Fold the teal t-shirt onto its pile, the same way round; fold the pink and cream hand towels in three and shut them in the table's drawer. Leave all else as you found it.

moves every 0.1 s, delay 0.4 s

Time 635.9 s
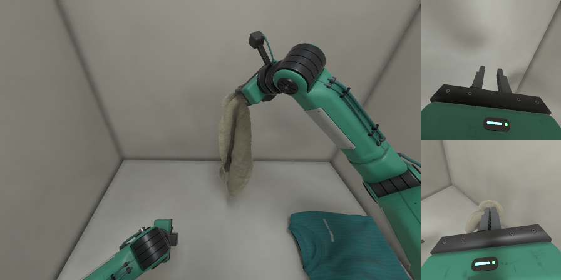C538 R521552382464550579569457558003e609585318 L463664328500585553500447585028e387645252 E500538

hold
hold
hold
hold
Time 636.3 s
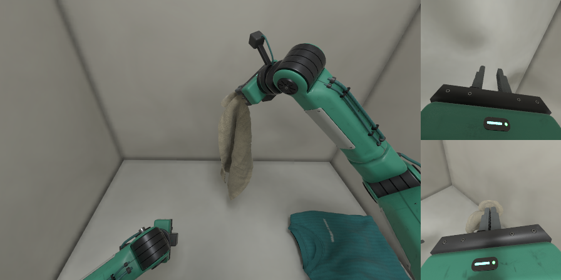C538 R521552382464550579569457558003e609585318 L463664328500585553500447585028e387645252 E500538

hold
hold
hold
hold
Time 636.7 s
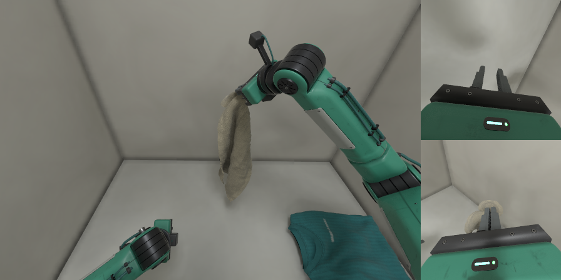C538 R521552382464550579569457558003e609585318 L463664328500585553500447585028e387645252 E500538

hold
hold
hold
hold
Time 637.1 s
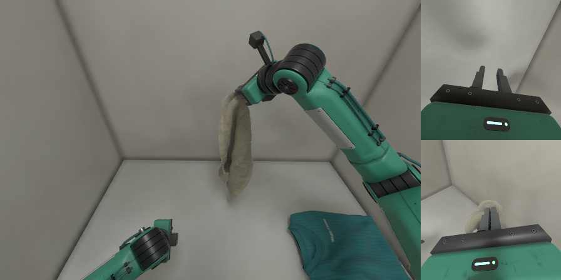C538 R521552382464550579569457558003e609585318 L463664328500585553500447585028e387645252 E500538

hold
hold
hold
hold
